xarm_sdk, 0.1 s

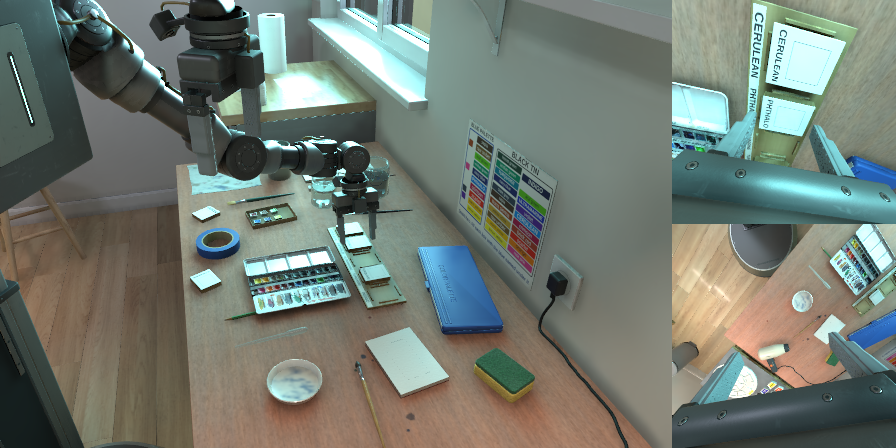R 452 70 527, 0 0 -100, 0 100 0, 110. L 466 633 38, 13 -19 -97, 84 55 1, 70. Base. Camera 755 -463 786, -26 81 -53, 95 30 0
right.set_servo_cartesian([451.7, 69.8, 526.6, -179.9, -0.1, 180.0])
right.set_gripper_position(850)
left.set_servo_cartesian([466.1, 632.8, 38.1, 179.7, 13.7, 123.3])
left.set_gripper_position(539)
base.move(0.0, 0.0, 0.0)

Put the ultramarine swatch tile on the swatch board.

right.set_servo_cartesian([451.5, 69.3, 526.7, -180.0, 0.0, 180.0])
left.set_servo_cartesian([460.0, 626.0, 56.8, 173.8, 11.7, 124.0])
left.set_gripper_position(585)
base.move(0.1, 0.0, 0.0)
